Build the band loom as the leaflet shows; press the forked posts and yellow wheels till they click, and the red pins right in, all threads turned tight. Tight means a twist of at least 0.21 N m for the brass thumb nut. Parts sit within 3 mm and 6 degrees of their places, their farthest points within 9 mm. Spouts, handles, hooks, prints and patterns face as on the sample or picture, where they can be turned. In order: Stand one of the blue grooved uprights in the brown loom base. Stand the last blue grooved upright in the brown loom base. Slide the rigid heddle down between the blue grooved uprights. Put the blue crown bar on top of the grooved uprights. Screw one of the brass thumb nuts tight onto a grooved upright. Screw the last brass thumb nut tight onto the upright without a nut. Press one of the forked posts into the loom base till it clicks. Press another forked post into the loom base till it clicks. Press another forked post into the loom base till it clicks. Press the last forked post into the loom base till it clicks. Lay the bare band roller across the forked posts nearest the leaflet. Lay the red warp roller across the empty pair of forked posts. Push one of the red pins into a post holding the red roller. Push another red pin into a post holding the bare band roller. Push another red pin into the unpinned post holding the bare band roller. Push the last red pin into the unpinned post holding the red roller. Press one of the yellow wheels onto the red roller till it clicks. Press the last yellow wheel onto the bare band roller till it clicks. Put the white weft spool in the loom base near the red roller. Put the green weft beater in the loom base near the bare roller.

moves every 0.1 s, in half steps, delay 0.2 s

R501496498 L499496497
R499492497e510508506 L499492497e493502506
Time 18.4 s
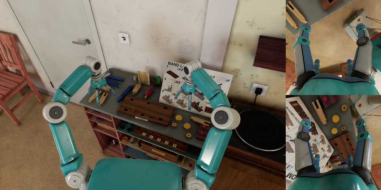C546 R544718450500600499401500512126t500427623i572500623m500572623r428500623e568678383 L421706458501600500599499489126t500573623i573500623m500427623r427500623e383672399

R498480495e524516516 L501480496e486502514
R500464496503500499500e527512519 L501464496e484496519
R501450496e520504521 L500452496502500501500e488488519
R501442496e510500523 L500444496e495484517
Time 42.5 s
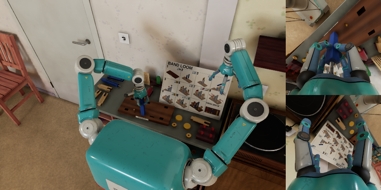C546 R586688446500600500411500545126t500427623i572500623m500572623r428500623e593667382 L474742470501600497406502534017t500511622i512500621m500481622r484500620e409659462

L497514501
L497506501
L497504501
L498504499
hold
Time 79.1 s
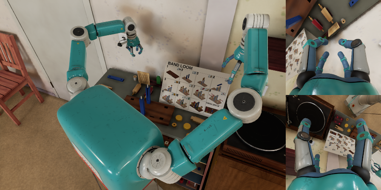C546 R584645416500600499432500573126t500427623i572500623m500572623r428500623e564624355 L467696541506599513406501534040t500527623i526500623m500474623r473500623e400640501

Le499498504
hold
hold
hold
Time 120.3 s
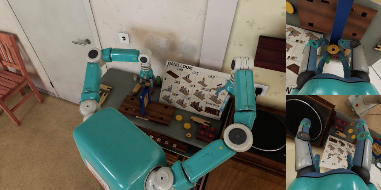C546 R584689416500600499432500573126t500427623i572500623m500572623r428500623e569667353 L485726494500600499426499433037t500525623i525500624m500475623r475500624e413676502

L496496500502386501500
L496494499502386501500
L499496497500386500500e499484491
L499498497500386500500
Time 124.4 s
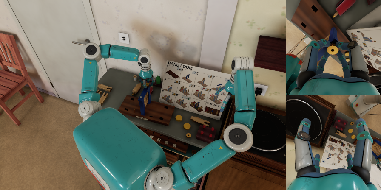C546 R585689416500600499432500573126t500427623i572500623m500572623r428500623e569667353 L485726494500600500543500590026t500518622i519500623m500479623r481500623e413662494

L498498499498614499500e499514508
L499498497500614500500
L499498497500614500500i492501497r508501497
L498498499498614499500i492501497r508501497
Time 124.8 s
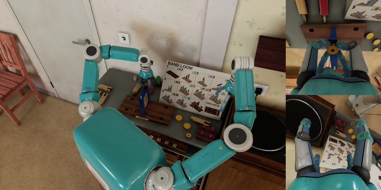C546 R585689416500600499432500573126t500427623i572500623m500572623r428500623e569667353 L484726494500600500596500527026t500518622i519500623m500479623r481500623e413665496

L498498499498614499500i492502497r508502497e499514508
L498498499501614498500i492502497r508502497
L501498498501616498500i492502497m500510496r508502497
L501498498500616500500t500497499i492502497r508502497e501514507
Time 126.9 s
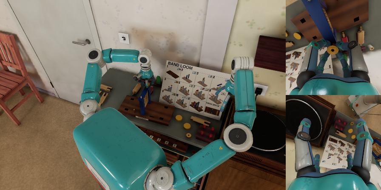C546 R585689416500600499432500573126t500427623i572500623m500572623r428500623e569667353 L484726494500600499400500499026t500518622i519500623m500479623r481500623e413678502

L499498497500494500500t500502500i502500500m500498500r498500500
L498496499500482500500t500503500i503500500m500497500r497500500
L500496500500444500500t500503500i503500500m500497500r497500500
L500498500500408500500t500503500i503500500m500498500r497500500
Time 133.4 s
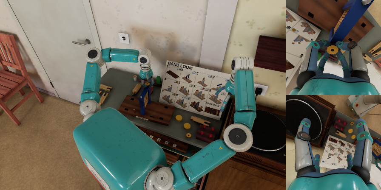C546 R585689416500600499432500573126t500427623i572500623m500572623r428500623e569667353 L484726495500600500443500418025t500517622i520500623m500479623r482500623e413675501

L499496497501606498500i491498496m499511496r508498497
L499496497500566500500i491498496m499511496r508498497
L498496499500524500500i491498497m499511496r508498497
Li491498497m499511496r508498497
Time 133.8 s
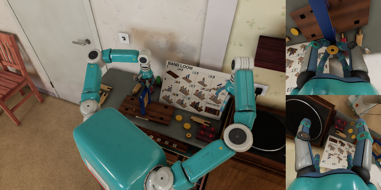C546 R585689416500600499432500573126t500427623i572500623m500572623r428500623e569667353 L484726495501600499400501493025t500517622i520500623m500479623r482500622e413678503

Li491498496m499511495r508498496
Lt500497499i493499497m499509497r506498498
Lt500499500i498500499m500503499r502499499
L499496497500498500500t500501500i501500500m500499500r499500500
L499498497500492500500t500502500i502500500m500498500r498500500
L499498497500482500500t500503500i503500500m500497500r497500500
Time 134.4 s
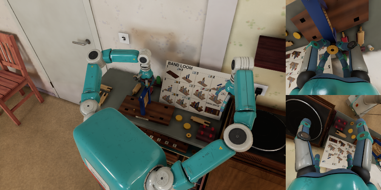C546 R585689416500600499432500573126t500427623i572500623m500572623r428500623e569667353 L484726495500600499400500498026t500518623i520500623m500479623r481500623e413679503

L499498497500446500500t500504500i504500500m500496500r496500500e500488496
L499496497502408501500i503500500m500497500
L498496499502390501500t500503500m500499500
L498498499500386500500t500503500r498500500e500486494
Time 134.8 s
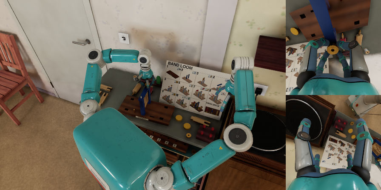C546 R585689416500600499432500573126t500427623i572500623m500572623r428500623e569667353 L484727495501600499402500478032t500521623i523500623m500476623r478500623e413678502

L500498500500386500500
L499496497500386500500
L499496497500386500500
L498496499500386500500e499482491
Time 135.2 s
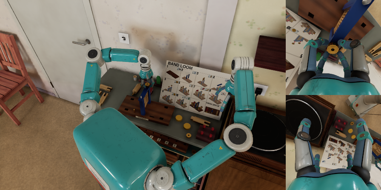C546 R585689416500600499432500573126t500427623i572500623m500572623r428500623e569667353 L484726495500600500451500413037t500525623i525500623m500474623r476500623e413675501

L500498500500386500500
L500496500500386500500
L498498499500386500500
L498498499502386501500e501482492
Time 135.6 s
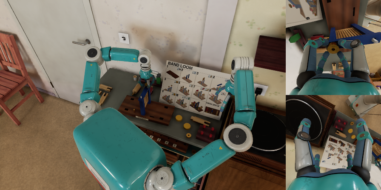C546 R585689416500600499432500573126t500427623i572500623m500572623r428500623e569667353 L485726495500600500534500406037t500525623i525500623m500474623r475500623e413672500

L499496497502386501500
L499496497500388500500
L498498499500388500500e499484491
L497498501500386500500
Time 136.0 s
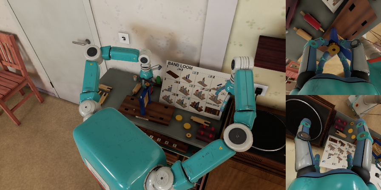C546 R584689416500600499432500573126t500427623i572500623m500572623r428500623e569667353 L485726495500600500593500464037t500525623i525500623m500474623r475500623e413668498

L499496497500386500500
L498496499500386500500
L498496499502386501500e503480486
L498496499502386501500
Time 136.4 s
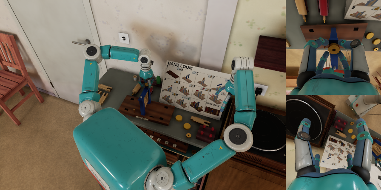C546 R585689416500600499432500573126t500427623i572500623m500572623r428500623e569667353 L485726494500600499589500546037t500525623i525500623m500474623r475500623e413665496

L499496497500386500500
L498498499500386500500e503480486
L498498499500386500500
L499496497500386500500
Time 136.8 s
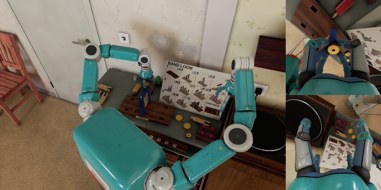C546 R585689416500600499432500573126t500427623i572500623m500572623r428500623e569667353 L485726495500600500523500597037t500525623i525500623m500474623r475500623e413662494

L498498499500386500500
L498498499502386501500e507476481
L498496499500386500500
L499496497500394500500
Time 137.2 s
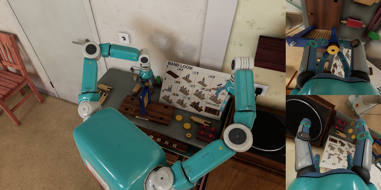C546 R584689416500600499432500573126t500427623i572500623m500572623r428500623e569667353 L485726495501600499442501581037t500525623i525500623m500474623r475500623e414657491

L498498499500434500500
hold
L498498499500496500500
hold
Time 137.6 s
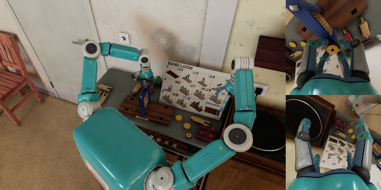C546 R584689416500600499432500573126t500427623i572500623m500572623r428500623e569667353 L485726495501600500403501524037t500525623i525500623m500474623r475500623e415653488

hold
L499496497500502500500t500496500i496500500m500505500r503500500
L499496497500504500500t500491500i495500500r504500500
L498496499500508500500t500496500i495500500m500505500
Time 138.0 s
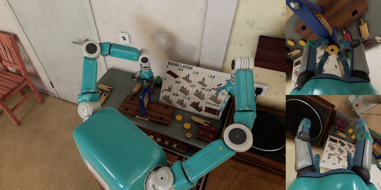C546 R585689416500600499432500573126t500427623i572500623m500572623r428500623e569667353 L485726495501600500402501522037t500525623i525500623m500474623r475500623e415653487

L498498499500518500500t500495500i495500500m500506500r504500500
L498498499500554500500t500500501i497500500m500501499r504500500
L498498499500592500500t500499500i500500499m500500499r504500500
L498498499500610500500t500498499i497500499m500505498r502500499e496518516
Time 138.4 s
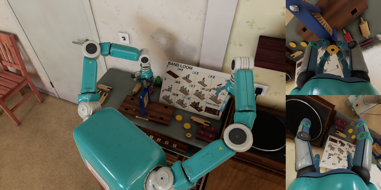C546 R585689416500600499432500573126t500427623i572500623m500572623r428500623e569667353 L485726495500600499404501529028t500519623i521500624m500478624r479500623e415654488

L499498497500614500500t500494497i491500496m500511496r506500497
L499498497500614500500t500493497i488500496m500513496r509500496
L499498497500614500500
L498496499500614500500i490500496m500511496e497518512
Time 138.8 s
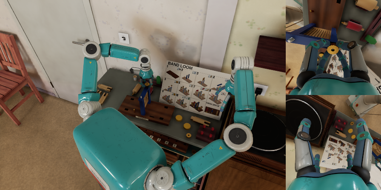C546 R585689416500600499432500573126t500427623i572500623m500572623r428500623e569667353 L485726495500600499442500581027t500519623i520500623m500479623r480500623e414658491

L498496499498614499500
L501496498498614499500t500493497r509500496
L499498497501614498500e499514508
L499498497501614498500i489500495m500512495
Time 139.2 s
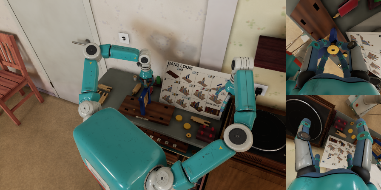C546 R585689416500600499432500573126t500427623i572500623m500572623r428500623e569667353 L485726495500600499533501594025t500518623i519500623m500480623r481500623e413662494

L499496497500616500500
L498496499500614500500r510500496e498514510
L498496499498614499500t500492497m499513495
L499496497498614499500i488501495
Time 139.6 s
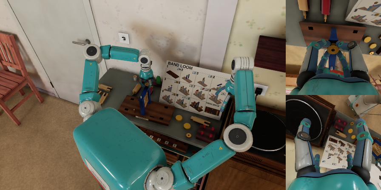C546 R585689416500600499432500573126t500427623i572500623m500572623r428500623e569667353 L485726494500600500593500537025t500518623i519500623m500480623r481500623e413666497

L498498499500614500500t500492496m499513494r510501495e500514506
L498498499501614498500i488501495m499514494r511501495
L499496497500614500500i488501494r511501495
L499496497498614499500i487501494m499514493r511501495e501512507
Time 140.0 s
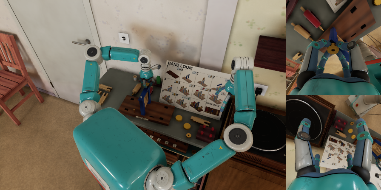C546 R585689416500600499432500573126t500427623i572500623m500572623r428500623e569667353 L485727495500600500589500454024t500518623i519500623m500480623r481500623e413669499

L501496498498614499500i487501494m499515493r511501495
L499496497500614500500t500491496i487501494m499515493r511501495
L498496499500614500500i487501494m499515493r512501495e500512504
L498496499500614500500
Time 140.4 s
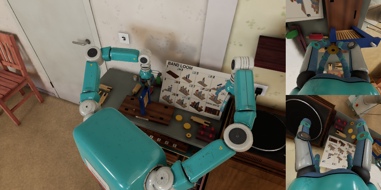C546 R585689416500600499432500573126t500427623i572500623m500572623r428500623e569667353 L485727495500600500524500403024t500518623i519500623m500480623r481500623e413672500

L498496499501614498500
L499498497498614499500i487501494m499515493r512501495
L499496497500614500500i487501494m499515493r512501495e502512505
L501496498500614500500i487501494m499515493r512501495
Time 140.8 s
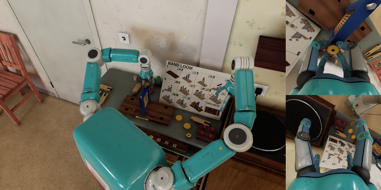C546 R585689416500600499432500573126t500427623i572500623m500572623r428500623e569667353 L485727495500600500451500413024t500518623i519500623m500480623r481500623e413676502

L501498498500606500500i487502494m499515493r512502495e503508503
L498496499500566500500i487502494m499515493r512502495
L498496499500524500500i487502494m498515493r511502495
Li487502494m498515493r511502495
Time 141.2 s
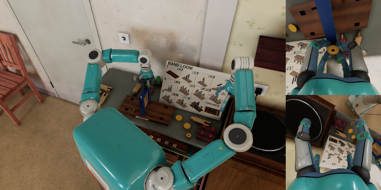C546 R584689416500600499432500573126t500427623i572500623m500572623r428500623e569667353 L485727495500600500402500479024t500518623i519500623m500480623r481500623e413678503

Li487502494m498515493r511502495
Lt500493497i490501496m499511495r509501496
Lt500498499i496500499m500504499r503500499
L499496497500498500500t500501500i501500500m500499500r499500500
L499496497500492500500t500502500i502500500m500498500r498500500
L499498497500482500500t500503500i503500500m500497500r497500500
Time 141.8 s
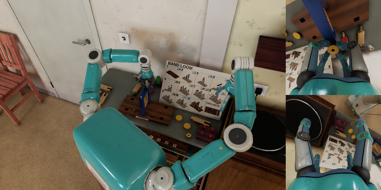C546 R585689416500600499432500573126t500427623i572500623m500572623r428500623e569667353 L485727495500600500400500498025t500518623i519500623m500480623r481500623e413678503

L498498499500444500500t500504500i504500500m500496500r496500500
L498498499500406500500t500504500i504500500r496500500
L498496499500388500500t500503500e499484493
L498496499500386500500t500502500
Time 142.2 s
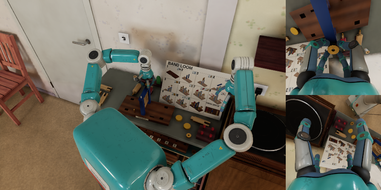C546 R585689416500600499432500573126t500427623i572500623m500572623r428500623e569667353 L485727495500600499403500477031t500522623i522500623m500477624r478500623e413678503

L498496499500384500500
L498498499500384500500
L498498499502384501500e501482492
L499496497502384501500
